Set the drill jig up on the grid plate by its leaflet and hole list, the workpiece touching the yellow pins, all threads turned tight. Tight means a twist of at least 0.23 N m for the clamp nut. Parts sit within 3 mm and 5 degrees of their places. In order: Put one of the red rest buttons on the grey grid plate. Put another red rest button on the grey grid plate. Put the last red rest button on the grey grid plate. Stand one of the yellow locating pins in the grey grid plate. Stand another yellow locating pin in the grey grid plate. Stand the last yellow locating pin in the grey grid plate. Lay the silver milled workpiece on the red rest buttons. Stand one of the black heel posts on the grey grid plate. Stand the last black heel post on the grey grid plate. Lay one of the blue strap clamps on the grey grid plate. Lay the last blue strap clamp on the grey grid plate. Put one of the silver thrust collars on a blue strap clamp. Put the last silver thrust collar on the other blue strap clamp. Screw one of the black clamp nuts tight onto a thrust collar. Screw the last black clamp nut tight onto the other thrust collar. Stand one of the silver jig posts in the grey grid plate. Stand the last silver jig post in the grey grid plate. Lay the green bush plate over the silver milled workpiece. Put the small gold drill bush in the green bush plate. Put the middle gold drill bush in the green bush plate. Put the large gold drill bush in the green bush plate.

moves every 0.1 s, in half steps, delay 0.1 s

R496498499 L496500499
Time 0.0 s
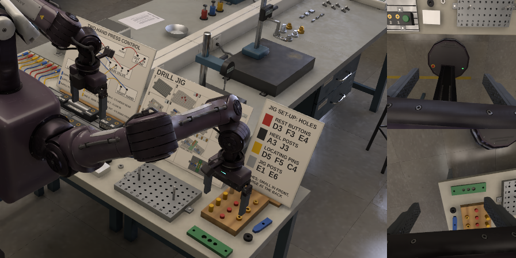C534 R543752544500600500425500566110e492663491 L442726609500600500575500434110e367637632

L488500511500496500500
L477498528500490500500
L462498549500482500500e467512531
L447498568500474500500e455522549
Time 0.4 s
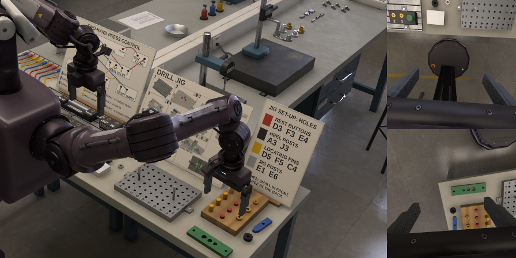C534 R543752544499600500425500566110e492663491 L438726615500600500580500440110e362638636

L439500580500470500500e447530554
R497498501 L437500580500470500500e447536554
L437500580502470501500e447536544
L439498580502470501500e444528525
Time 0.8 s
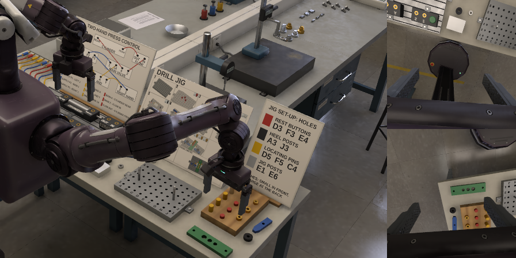C534 R543752544499600500425500566110e492663491 L425726633500600499592499460110e349646648

L440498578502470501500e445522514
L439498580502470501500e447520508
L438500581502470501500
L437500583502470501500
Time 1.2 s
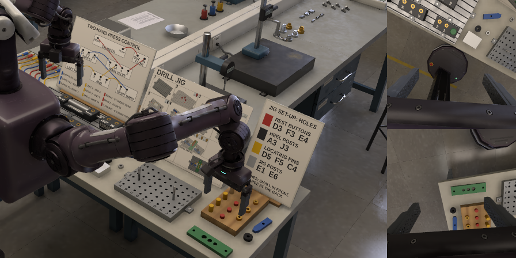C534 R543752544499600500425500566110e492663491 L414726648500600499598500479110e339650650

L445498571502474501500
L457498553502480501500
L474498531502488501500
L489498512
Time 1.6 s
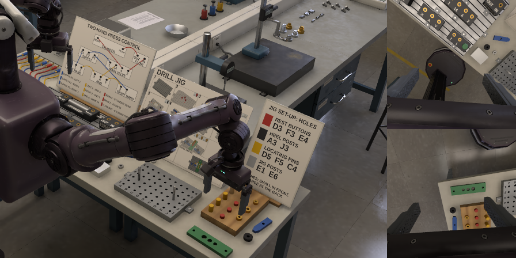C534 R542752544499600500425500566110e492663491 L404727662500600499600500497110e329656651

hold
hold
hold
hold
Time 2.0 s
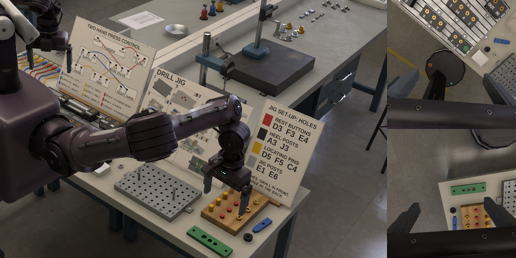C534 R543752544499600500425500566110e492663491 L404726663500600500600500498110e329656651

hold
L496500499
L494498498
L496498499
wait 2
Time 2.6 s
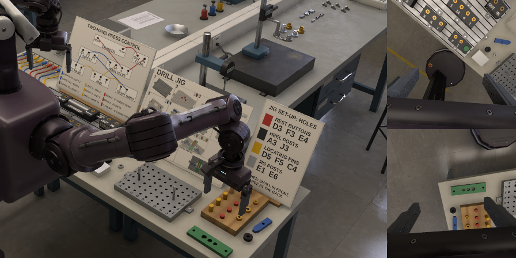C534 R543752544499600500425500566110e492663491 L403726663500600500600500498110e329656651

R498496499
R497488498e502490504 L496490499e499486497
R496474499e503474502 L496474499e499472497
R496460499e502462504 L497460498e501460498
R496448499e499456504 L497450498e504456498
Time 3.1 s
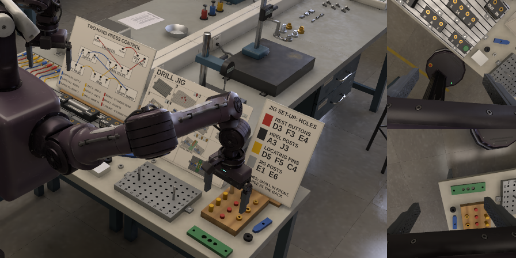C534 R543748544499600500425500566110e492658491 L403722663500600500600500498110e329651651

R498450499e499456504 L497452501e503458499
R498456499e502460504 L497458501e503460499
R496462499e503462502 L498462499e502462501
R497462501e503462502 L498462499e502462501
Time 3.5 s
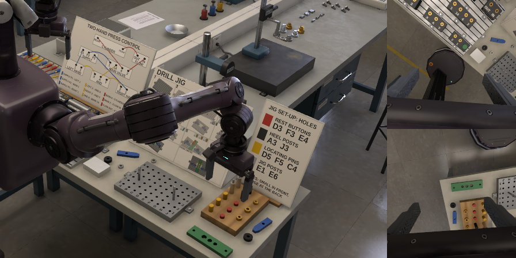C534 R543737544500600500425500566110e492649491 L403712663500600500600500498110e329641650

R498464499e505462503 L496464499e502462501
R496464499e505462503 L496464499e501462503
R496472499e506466502 L497472498e501464506
R497486498e505480503 Le502480504
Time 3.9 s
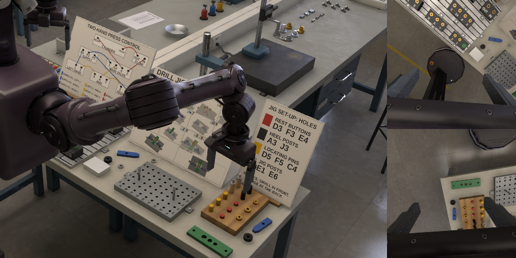C534 R543730544499600500425500566110e492642491 L403705663500600500600500498110e329635650

R497496498e502494504 L497498501
Re502500504
hold
hold
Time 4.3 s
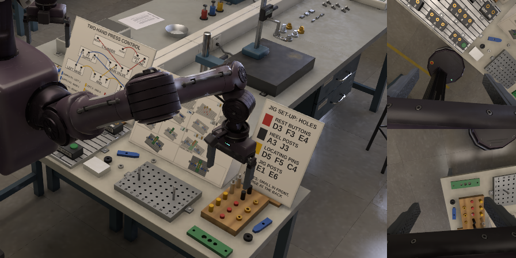C534 R543729544499600500425500566110e492640491 L403703663500600500600500498110e329632651

L497498498501500498500
B506500507
L496498499 B518500520
B529499533
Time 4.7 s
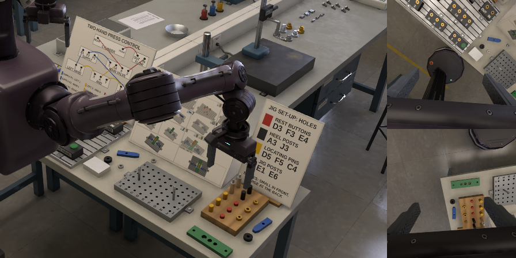C534 R543729545500600500424500565110e493640492 L403703663500600500600500498110e329633651

B535499540
B537500541
L499502504 B532500535
B521500524
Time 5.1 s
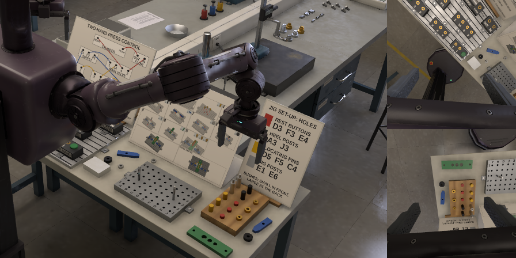C534 R553729574499600500417500556110e509640516 L400703676500600500600500510110e328633655

B508500510
hold
hold
hold
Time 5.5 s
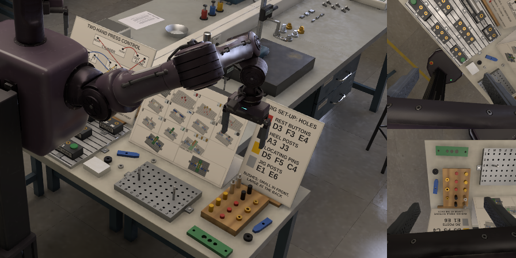C534 R555728586500600500415500553110e513640524 L398703680500600500599500514110e325633655

hold
hold
hold
hold
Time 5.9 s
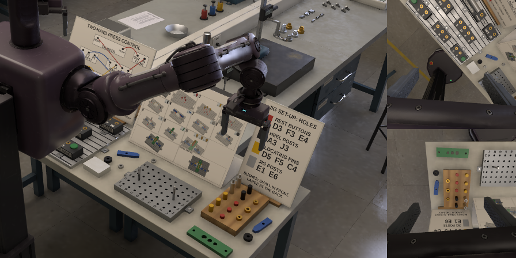C534 R555729585499600500415500553110e514640525 L398704680500600500599500514110e327633656

hold
hold
hold
R500502500
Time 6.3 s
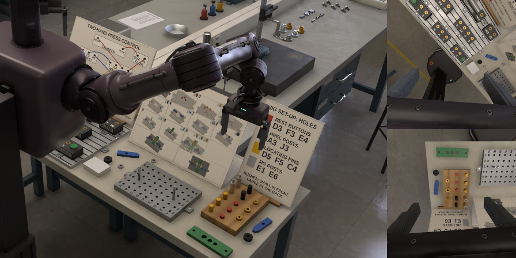C534 R555728584500600500415500553110e514640524 L398703679500600500599500514110e326633656

R503504497
R504506487501498499500
R505510477503496500500
R505516472504494501500e504520479
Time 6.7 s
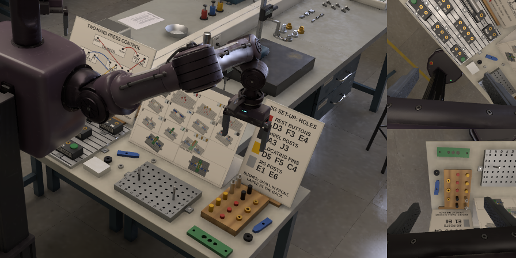C534 R556730583500600500415500552110e514641522 L398704680500600500599500514110e327633656

R505522469506492500500e505528474
R505530466506490500500e503532473
R503538467504488501500e503536473
R499544472504486501500e506542473
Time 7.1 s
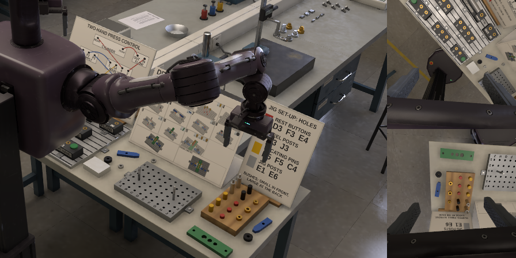C534 R557735577499600504412497547110e514646517 L398703679500600500599500514110e326633656

R492550476504482501500e508546474
R485556481506478503500e509552476
R481562488506474503500e511558480 L496500499
R476564499506470503500e514560488
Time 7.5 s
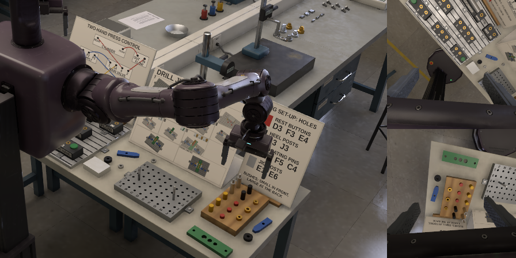C534 R556748571495600508405493532110e515659509 L398703680500600500599500514110e327633656

R471566508503466503500e517562494
R467564518504464501500e517560499
R464562527504460501500e519558507
R461558532503456500500e522554515
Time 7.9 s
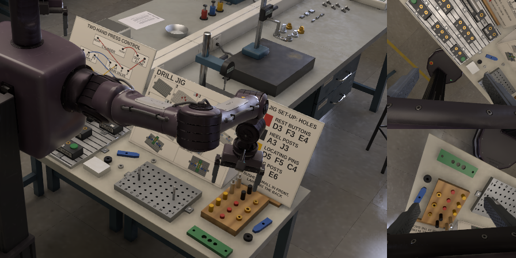C534 R551762573492599510401491509110e518669508 L398703680500600500599500514110e327633656

R463552537503454497500e523550522
R464544538503454497500e523540525
R467538538501454496500e524534533
R473532535500454494500e522528535
